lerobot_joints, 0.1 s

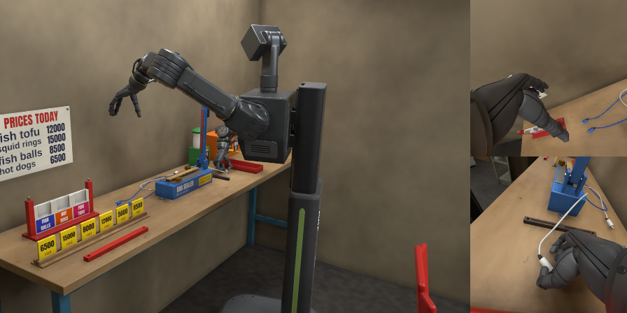R joints 8 85 -41 93 120 -63 -61, 308 -414 6, -44 4 -89, 49 84 -21, 18, tips 14 19 91, 14 62 92, 5 37 62, -8 34 55, -18 32 48. L joints 129 32 -114 100 88 -67 67, 560 102 353, 0 0 -100, -100 0 0, 81, tips 13 10 103, 18 -89 104, 3 -90 105, -11 -90 102, -24 -88 86. Torso joints 679. Base. Camera -209 1532 627, 23 -94 -26, -97 -25 4
{"right_j1.pos": 8.2, "right_j2.pos": 84.9, "right_j3.pos": -40.6, "right_j4.pos": 93.5, "right_j5.pos": 119.6, "right_j6.pos": -62.7, "right_j7.pos": -60.6, "right_grip.pos": 22, "right_thumb_x.pos": 14.0, "right_thumb_y.pos": 18.8, "right_thumb_z.pos": 90.8, "right_index_x.pos": 13.6, "right_index_y.pos": 62.0, "right_index_z.pos": 91.6, "right_middle_x.pos": 5.0, "right_middle_y.pos": 36.7, "right_middle_z.pos": 62.0, "right_ring_x.pos": -8.2, "right_ring_y.pos": 34.0, "right_ring_z.pos": 55.0, "right_little_x.pos": -17.9, "right_little_y.pos": 32.5, "right_little_z.pos": 48.5, "left_j1.pos": 129.4, "left_j2.pos": 32.4, "left_j3.pos": -114.1, "left_j4.pos": 99.9, "left_j5.pos": 88.1, "left_j6.pos": -67.3, "left_j7.pos": 67.5, "left_grip.pos": 100, "left_thumb_x.pos": 12.7, "left_thumb_y.pos": 10.3, "left_thumb_z.pos": 103.3, "left_index_x.pos": 17.7, "left_index_y.pos": -89.0, "left_index_z.pos": 104.3, "left_middle_x.pos": 3.3, "left_middle_y.pos": -89.5, "left_middle_z.pos": 105.2, "left_ring_x.pos": -10.5, "left_ring_y.pos": -90.1, "left_ring_z.pos": 102.1, "left_little_x.pos": -23.7, "left_little_y.pos": -87.9, "left_little_z.pos": 85.7, "t1.pos": 679.3, "forward.pos": 0.0, "left.pos": 0.0, "turn_left.pos": 0.0}

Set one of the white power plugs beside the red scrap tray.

{"right_j1.pos": 8.4, "right_j2.pos": 89.3, "right_j3.pos": -39.8, "right_j4.pos": 97.0, "right_j5.pos": 122.5, "right_j6.pos": -62.9, "right_j7.pos": -59.5, "right_grip.pos": 23, "right_thumb_x.pos": 14.5, "right_thumb_y.pos": 18.4, "right_thumb_z.pos": 90.7, "right_index_x.pos": 13.6, "right_index_y.pos": 60.9, "right_index_z.pos": 92.0, "right_middle_x.pos": 5.0, "right_middle_y.pos": 36.8, "right_middle_z.pos": 62.2, "right_ring_x.pos": -8.2, "right_ring_y.pos": 34.0, "right_ring_z.pos": 55.2, "right_little_x.pos": -17.7, "right_little_y.pos": 32.5, "right_little_z.pos": 48.6, "left_j1.pos": 129.5, "left_j2.pos": 32.5, "left_j3.pos": -114.1, "left_j4.pos": 100.0, "left_j5.pos": 88.1, "left_j6.pos": -67.3, "left_j7.pos": 67.5, "left_grip.pos": 100, "left_thumb_x.pos": 12.7, "left_thumb_y.pos": 10.3, "left_thumb_z.pos": 103.3, "left_index_x.pos": 17.7, "left_index_y.pos": -89.0, "left_index_z.pos": 104.3, "left_middle_x.pos": 3.3, "left_middle_y.pos": -89.5, "left_middle_z.pos": 105.2, "left_ring_x.pos": -10.5, "left_ring_y.pos": -90.1, "left_ring_z.pos": 102.1, "left_little_x.pos": -23.7, "left_little_y.pos": -87.9, "left_little_z.pos": 85.7, "t1.pos": 679.3, "forward.pos": 0.0, "left.pos": 0.0, "turn_left.pos": 0.0}
